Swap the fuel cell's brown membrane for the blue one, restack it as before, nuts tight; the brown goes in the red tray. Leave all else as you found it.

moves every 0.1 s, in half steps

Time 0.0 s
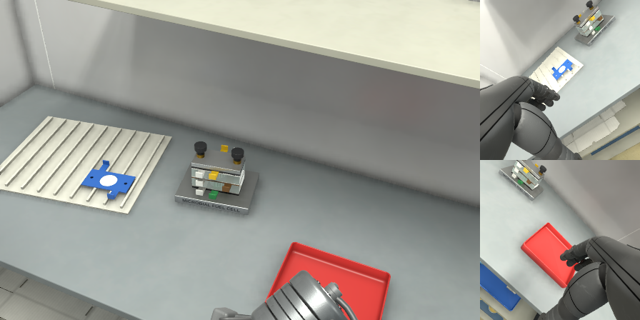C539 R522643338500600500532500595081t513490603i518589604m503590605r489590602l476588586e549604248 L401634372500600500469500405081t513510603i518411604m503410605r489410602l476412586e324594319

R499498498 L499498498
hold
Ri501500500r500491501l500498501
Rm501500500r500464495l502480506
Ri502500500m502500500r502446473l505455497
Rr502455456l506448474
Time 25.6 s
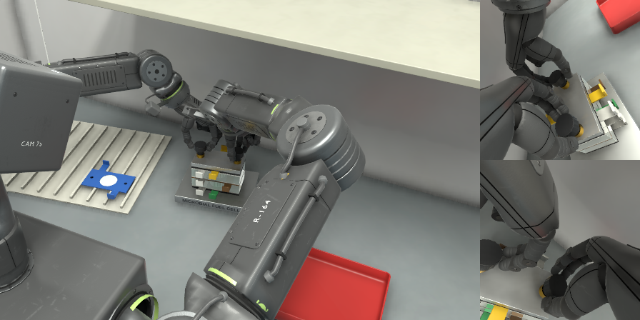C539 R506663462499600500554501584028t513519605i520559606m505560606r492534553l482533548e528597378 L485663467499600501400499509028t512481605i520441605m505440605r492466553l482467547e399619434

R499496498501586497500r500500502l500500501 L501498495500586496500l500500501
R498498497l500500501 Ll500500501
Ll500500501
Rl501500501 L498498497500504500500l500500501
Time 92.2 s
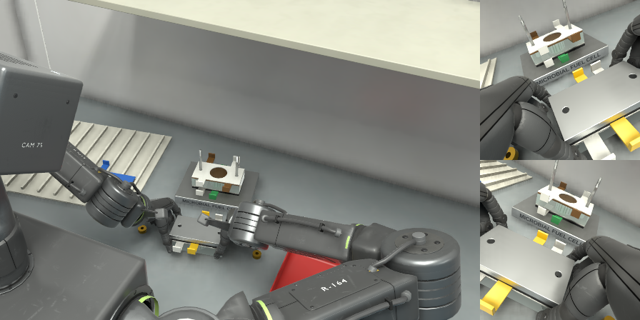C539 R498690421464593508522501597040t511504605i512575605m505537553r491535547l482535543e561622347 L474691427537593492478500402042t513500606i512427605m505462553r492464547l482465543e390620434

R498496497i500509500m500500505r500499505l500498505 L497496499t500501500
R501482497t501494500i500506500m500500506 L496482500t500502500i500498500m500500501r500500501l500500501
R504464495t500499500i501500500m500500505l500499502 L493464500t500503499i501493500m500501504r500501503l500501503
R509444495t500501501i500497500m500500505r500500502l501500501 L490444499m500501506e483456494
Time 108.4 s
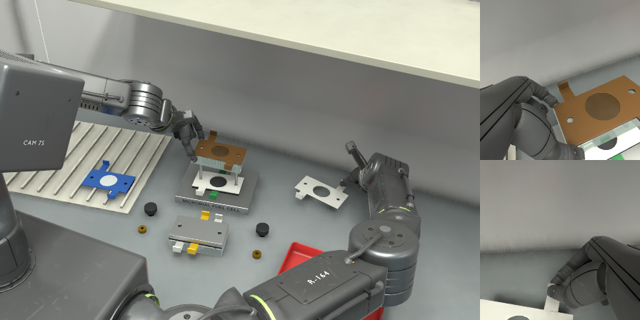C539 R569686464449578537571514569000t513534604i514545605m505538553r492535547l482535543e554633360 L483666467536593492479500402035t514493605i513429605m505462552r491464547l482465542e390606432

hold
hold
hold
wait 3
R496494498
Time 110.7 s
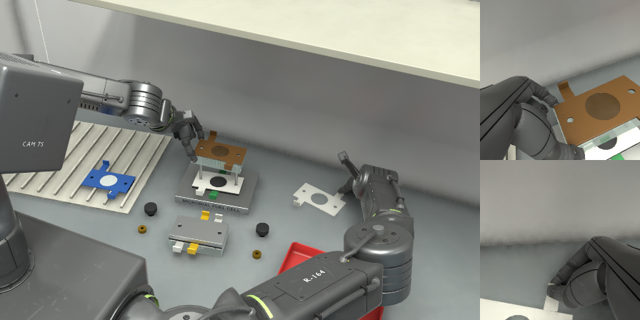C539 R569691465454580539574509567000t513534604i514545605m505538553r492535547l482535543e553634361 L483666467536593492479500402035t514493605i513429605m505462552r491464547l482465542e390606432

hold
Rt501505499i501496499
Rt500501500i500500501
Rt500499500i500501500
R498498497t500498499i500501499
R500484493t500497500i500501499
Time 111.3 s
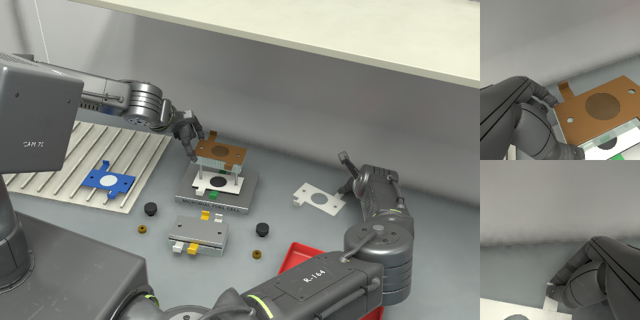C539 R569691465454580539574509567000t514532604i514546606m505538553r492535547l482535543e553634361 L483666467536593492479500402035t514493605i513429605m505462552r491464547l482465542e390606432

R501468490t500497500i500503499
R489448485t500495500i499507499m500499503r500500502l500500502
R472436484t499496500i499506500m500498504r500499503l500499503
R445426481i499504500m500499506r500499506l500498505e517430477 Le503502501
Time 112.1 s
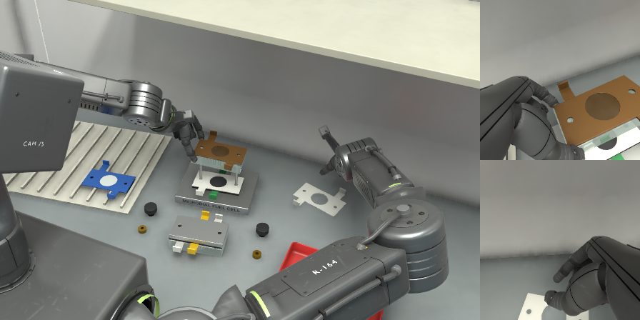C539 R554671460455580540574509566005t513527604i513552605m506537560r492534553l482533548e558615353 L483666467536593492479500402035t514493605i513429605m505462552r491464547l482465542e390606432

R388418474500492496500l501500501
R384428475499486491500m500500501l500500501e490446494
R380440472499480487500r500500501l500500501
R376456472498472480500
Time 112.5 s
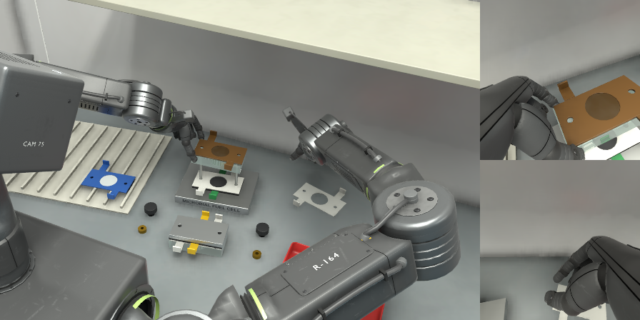C539 R535659456456582537570506571005t512527604i513552605m506537562r492534555l482533550e557606351 L483666467536593492479500402035t514493605i513429605m505462552r491464547l482465542e390606432

R375468471499466475500
R374476469500462472500e475466521
R376480470500460472500e471466526
R386484471499462475500e469468530
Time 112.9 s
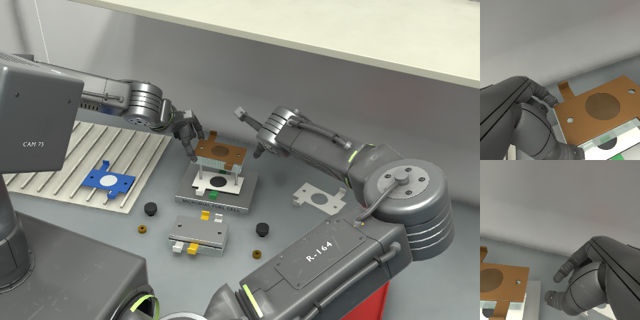C539 R515654452463588529555496584005t512527604i513552605m506537562r492534555l482533550e553600354 L483666467536593492479500402035t514493605i513429605m505462552r491464547l482465542e390606432

R403488475499468478500
R432498482500476484500
R458510487499486491500
R479512491
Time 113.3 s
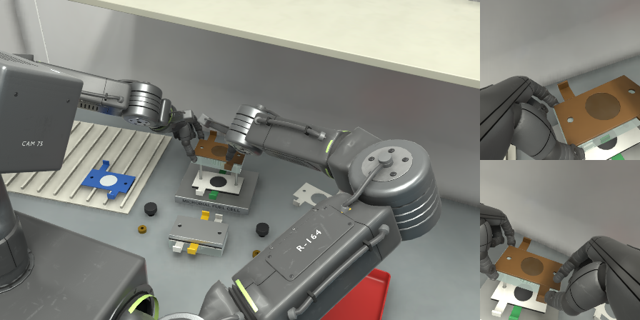C539 R502654448469592523541491591005t512527604i513552605m506537562r492534555l482533550e549597357 L483666467537593492479500402035t514493605i513429605m505462552r491464547l482465542e390606432

hold
Lt503461489
hold
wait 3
R502500499
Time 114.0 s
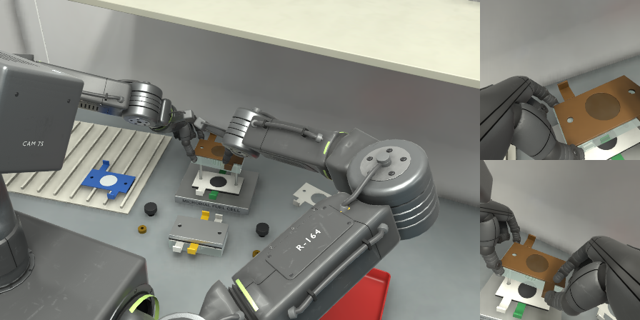C539 R501655448468592522540492591005t512527604i513552605m506537562r492534555l482533550e549597358 L483666467536593492479500402035t513493605i513429605m505462552r491464547l482465542e390606432

hold
hold
hold
hold
R499514498501498502500
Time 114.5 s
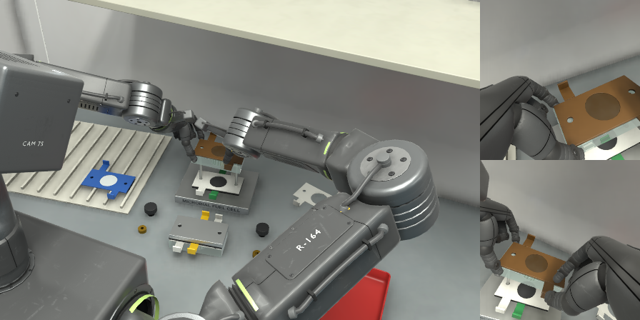C539 R501656448468592522540492591005t512527604i513552605m506537562r492534555l482533550e549597358 L483666467536593492479500402035t513493605i513429605m505462552r491464547l482465542e390606432

R500528500500496504500
R498536501
R498534501
R497522499
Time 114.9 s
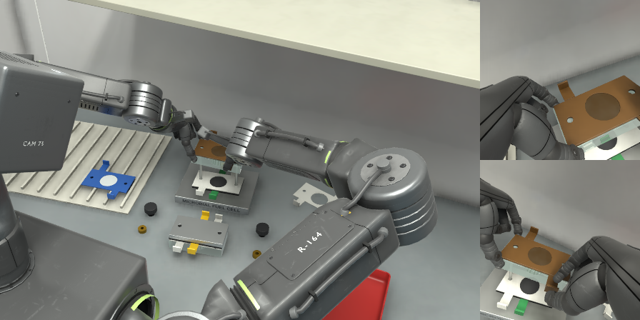C539 R501661449466592522538493592005t512527604i513552605m506537562r492534555l482533550e550601359 L483666467536593492479500402035t513493605i513429605m505462552r491464547l482465542e390606432

hold
hold
hold
Rt500502500i500498500 Lt503464491i503537490
Rt500504500i500496500 Lt502472495i502530494
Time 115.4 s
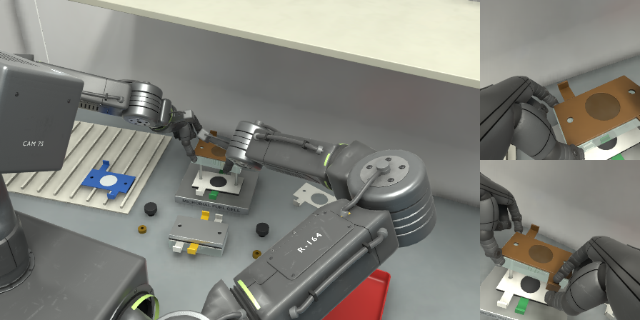C539 R501662449466592522538492592005t512527604i513552605m506537562r492534555l482533550e550602359 L483666467537593492479500402035t513493605i512429605m505462552r491464547l482465542e390606432

Lt502476497i502525496
Rt500504500i500496500 Lt502479497i504521497
Rt500504500i500496500 Lt502482498i503519498
Ri501496500 Lt501484498i502517498
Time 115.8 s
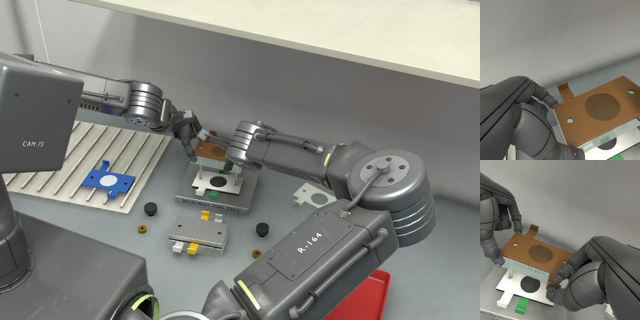C539 R501662449466592522538492592000t513531604i513548605m506537562r492534555l482533550e550602359 L483666467537593492479500402036t513494605i512429605m505462552r491464547l482465542e390606432

Rt500504500i501495500 Lt501485499i501516499
Rt500504500 Lt501486499i501515499
Rt500503499i500496499 Lt500487499i501514499
Rt501507497i501492496m500500498r500500498l500500498 Li501513499
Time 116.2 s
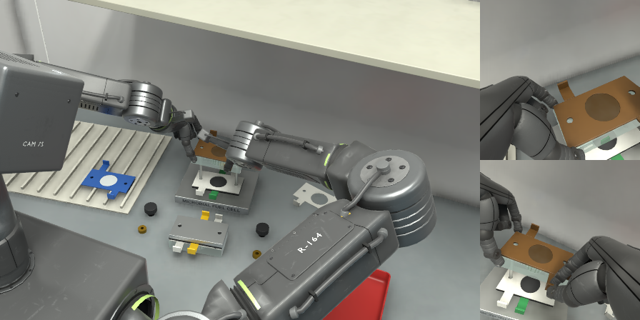C539 R501662449466592522538492592000t513533605i514545606m506537562r492534555l482533550e550602359 L483666467537593492479500402036t513495604i512429606m505462552r491464547l482465542e390606432

R498498497503500501500t501510495i501490495m500500497l501500498
R500490496507500505500r500500497 Lt500488500
R502484492514500508500t501511497i502490497m500500497l501500498
R511478487513500506500m500500497r500500498e517504477 Li501512499
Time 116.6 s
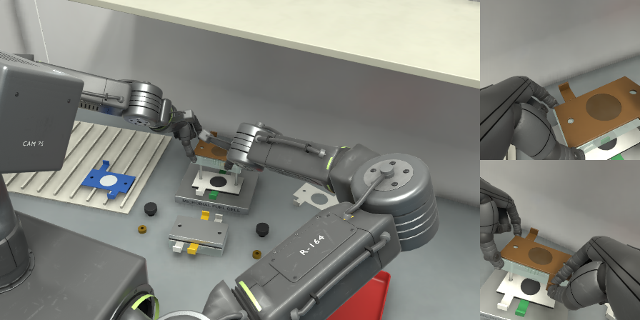C539 R501661449464590525539490592000t513534604i514545605m506537559r492534553l483533548e552603358 L483666467537593492479500402037t513495605i512429606m505462552r491464547l482465542e390606432

R523476480510500501500t501510497i502489496r500500498l500500498
R545476474505500497500
R566480471501500495500m500500498r500500498l500500498
R587484471
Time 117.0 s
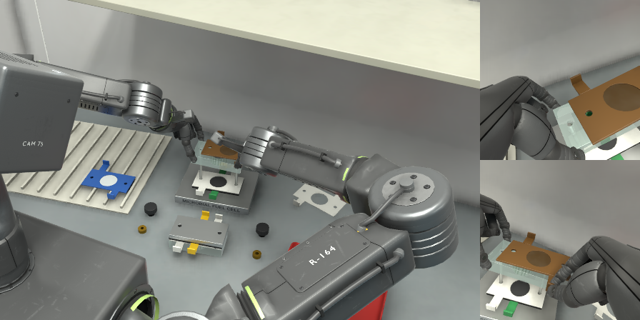C539 R508658445465589529539486591000t512534604i514545606m506537556r492534551l482533546e556602351 L483666467537593492479500402037t513495605i512429606m505462552r491464547l482465542e390606432

R599490468m500500498r500500498l500501498
R604496456500502500500m500500498r500500498
R600502440500504500500
R586508416500506500500 L498504497
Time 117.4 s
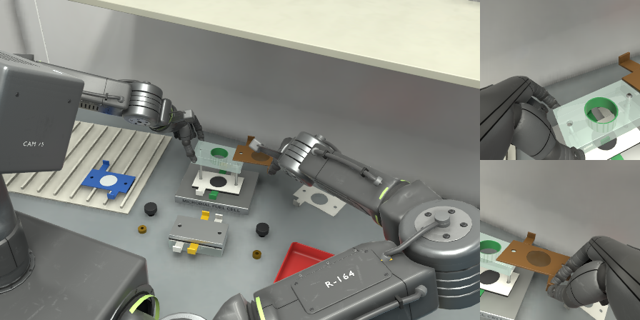C539 R525657439465589529539486591000t512534604i514545606m506537554r492534548l482534544e562604337 L483666467537593492479500402037t513495605i512429605m505462552r491464547l482465542e390606432

R567516397499506498500e534558383 L498512497
R553522379499508498500t502510497m500501499r500501499l500501499 L496522498
R544528373499510498500 L496526498
R540528369500510500500 L497528499
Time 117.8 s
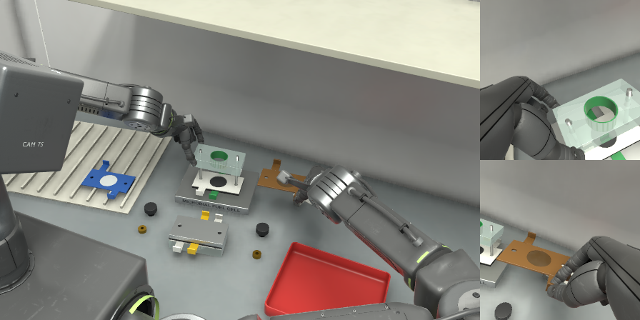C539 R536660420467589531543485589000t513534604i514545606m506538553r492535548l482535543e567615316 L483669467537593492479500402036t513495605i512429605m505462552r491464547l482465542e390608432

R535528369498510501500 L499528498t499488499
R535528369498508501500t502510496r499501499 L499528498
R535530369497508499500 L498528497e511514503
R537530372497508499500 L497528499e508512502
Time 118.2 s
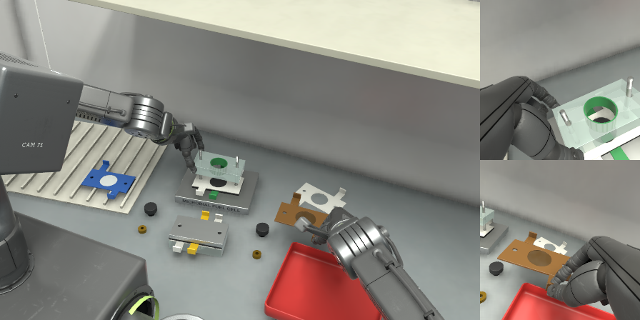C539 R543665399469589532548485586000t513534604i514545606m506538553r491535547l482535543e562628290 L484673467537593492479500402036t512494604i512429605m505462552r491464547l482465542e391610433

R534530379497508499500 L496528498e506516503
R526538397498508501500e430546395 L497528499e507518505
R520548422 L497528499e506518503
R513554451 L497528499e506518503
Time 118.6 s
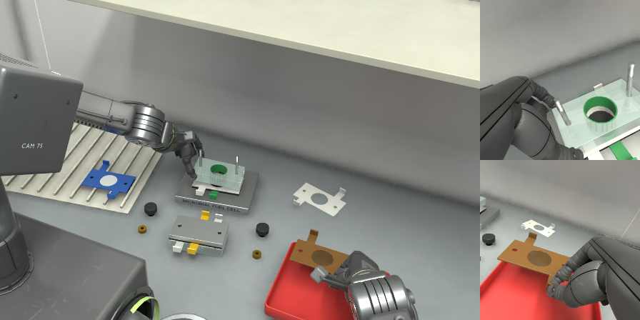C539 R548672381470589534552486584000t513534604i514545606m506538553r491536547l482535543e551638271 L483678467537593492479500402036t512494604i512428605m505462552r491464547l482465542e392613433

R506552474499502498500 L497524499e504516502
R501536490 L497516499e505508501
hold
hold
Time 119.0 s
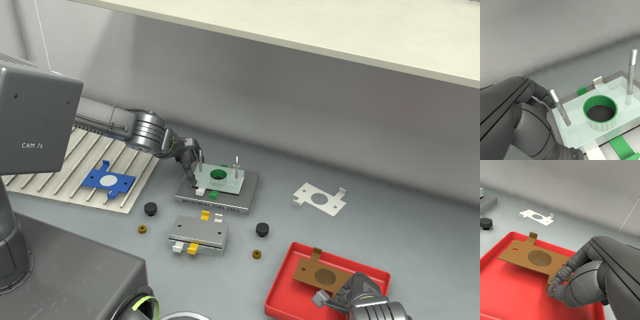C539 R549679378470589534553486584000t513534604i514545606m506538553r491536547l482535543e548639268 L483682467537593492479500402036t512494604i512429605m505462552r491464547l482465542e392615434

hold
hold
hold
hold
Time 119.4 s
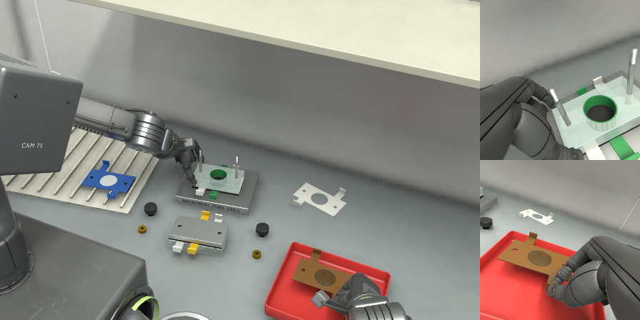C539 R549679378471590533553486584000t513534604i514545606m506538553r491536547l482535543e548639268 L483682467537593492479500402036t512494604i512429605m505462552r491464547l482465542e393614434

R496498500
hold
hold
hold
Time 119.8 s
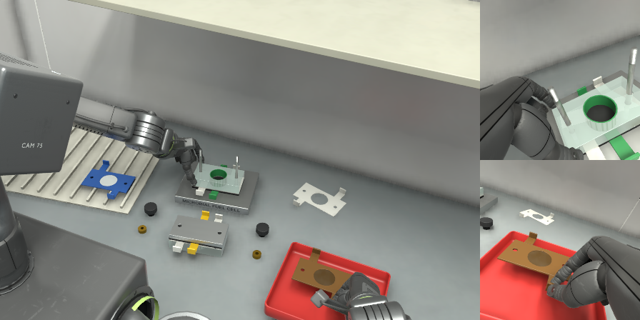C539 R549679378471590533553486584000t513534604i514545606m506538553r491536547l482535543e548639268 L483682467537593492479500402036t512494604i512429605m505462552r491464547l482465542e393614434

R502510499505500497500 L499502498t501492500i501510500
R505524501509500495500 Lt500497500i500503500
R505534501509500495500 Lt500501500i500499500
R504536502507500496500e507490505 Lt500501500i500499500
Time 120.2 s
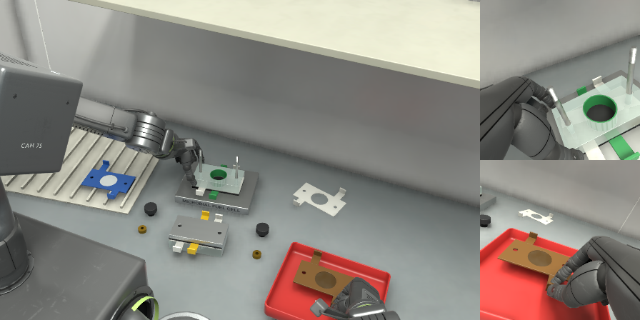C539 R550683378473589537552481583000t513534604i514545606m506538553r491536547l482535543e548640268 L484682467537593492479500402038t512496604i512427605m505462552r491464547l482465542e393615434

R500532500e509486508 L497500499t500502500i500498500
R499528498e509486508 L497498499t500502500i500498500
R497524499e508492507 L490484499t500503500i500497500
R497522499e508494507 L484466500t500502500m500500502r500501501l500501501
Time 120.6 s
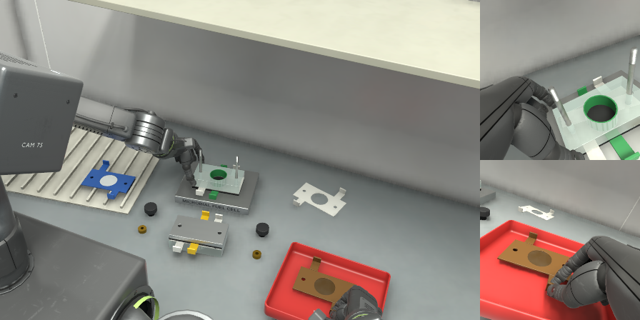C539 R550688379473588538552480583000t513534604i514545606m506538553r491536547l482535543e549638269 L483681467536593492479500402042t512498604i512425605m505462552r491464547l482465542e392614434

R497516499 L469446502t501501500m500501505r500500503l501502502
L456432507i501499500m500502506r500502505l500501504
L437430511499500498500t501499500m500501506r500501503l500501503
L419436516498498497500m500500505r500502503l500501505
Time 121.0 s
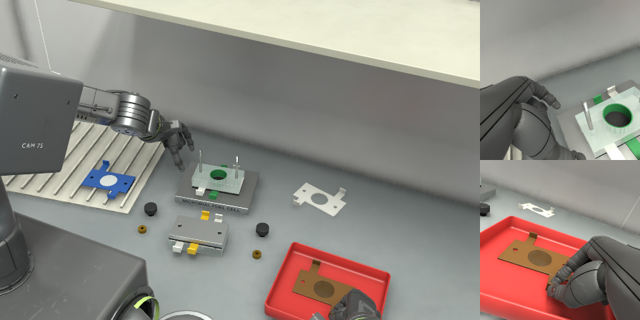C539 R550690379473588538552480583000t513534604i514545606m506538553r491536547l482535543e550637270 L475671468537593492479500402042t513498604i513423605m505464559r491466551l482467546e385609432

L402458522496496493500m500499504r500501503e406484478
L389478527494494490500r500501503l501500503e397500474
L378494529495490487500e391512468
L373502532494488485500r500500502e390522462
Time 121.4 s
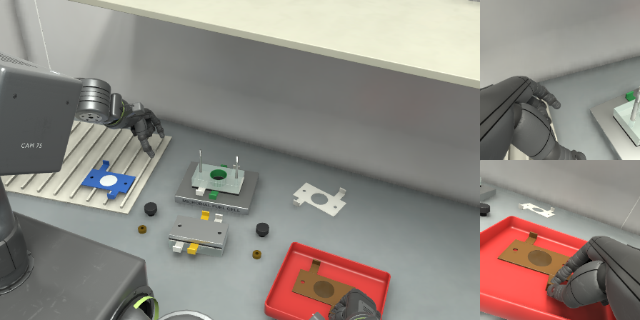C539 R550690379473589538552480583000t513534604i514545606m506538553r491536547l482535543e550637270 L457667473543590491483499401042t513498604i513423605m505463562r492467554l482467549e368608428

R499498498 L368506532494488485500l500500501e393526455
L369506534493488483500e400530451
L373506532494488485500e411528450
R499498498 L379508530494490485500e424530452
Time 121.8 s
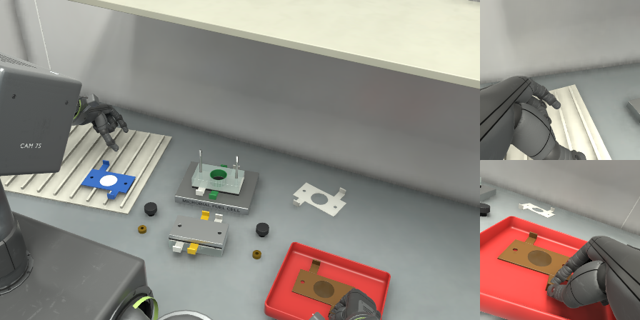C539 R550690379473589538552480583000t513534604i514545606m506538553r491536547l482535543e550637270 L436668479552585491490496401042t513498604i513423605m505463562r492467556l482467550e350613420

L397514525496492489500e442524460
L419522519495492491500
L450532513
L473536506498496497500
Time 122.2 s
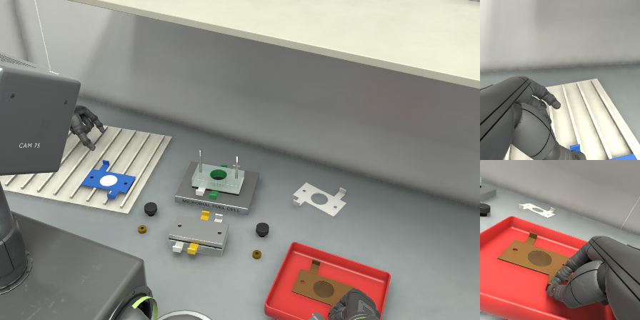C539 R550690379473589538552480583000t513534604i514545606m506538553r491536547l482535543e550637270 L423672482556582491493494400042t513498604i513423605m505463562r492467556l482467550e342617414

L491528501
hold
hold
L499500498
hold
